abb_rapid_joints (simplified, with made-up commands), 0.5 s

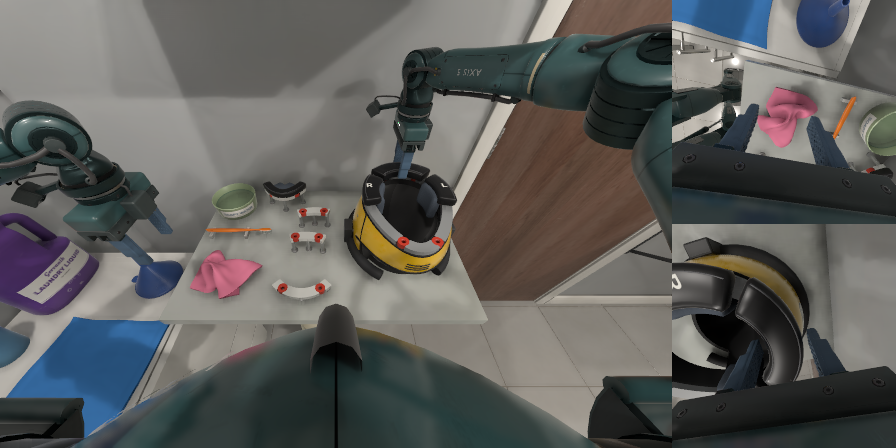R joints 109 16 -123 54 -60 80 121, 606 -164 163, 1 0 -100, 100 0 1, 55. L joints 93 78 -87 120 -86 94 -47, 369 340 149, 0 0 -100, 100 0 0, 60. Torso joints 432. Base. Head 0 47. Camera 109 0 479, 68 0 -73, 0 -100 0
T_ROB_R: MoveAbsJ [108.6,16.0,-122.5,54.3,-59.7,79.8,120.7], v10, fine, tool0;
T_ROB_R: g_MoveTo 54.9;
T_ROB_L: MoveAbsJ [93.0,77.8,-87.2,120.3,-86.5,94.5,-47.3], v10, fine, tool0;
T_ROB_L: g_MoveTo 60.2;
Set_torso [431.6];
Set_base [0.0,0.0,0.0];
Set_head [0.0,47.0];

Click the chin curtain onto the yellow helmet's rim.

T_ROB_R: MoveAbsJ [112.5,18.0,-121.7,55.8,-59.0,83.3,120.3], v80, fine, tool0;
T_ROB_L: MoveAbsJ [92.8,68.6,-86.5,113.9,-86.6,95.0,-44.5], v100, fine, tool0;
T_ROB_L: g_MoveTo 63.2;
Set_base [-0.1,-0.2,0.0];
Set_head [0.0,46.9];
